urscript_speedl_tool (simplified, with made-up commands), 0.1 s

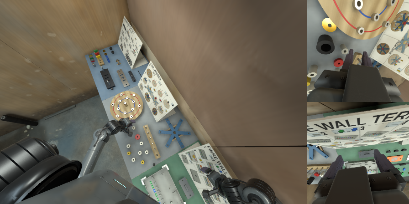R 314 741 -161, 0 100 0, 52 0 -86, 94. L -164 860 175, 36 88 31, 68 -47 56, 28. Base. Head 29 68. Camera 968, 0 93 38, 100 0 0

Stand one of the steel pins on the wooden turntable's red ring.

right: speedl(in_tool([0.000, 0.000, 0.000, 0.00, 0.00, 0.00]), a=5)
right: rq_move(0)
left: speedl(in_tool([-0.117, 0.093, 0.042, 0.71, -0.03, -0.02]), a=5)
left: rq_move(179)
set_base([0.000, 0.000, 0.00])
set_head([0.00, 0.00])
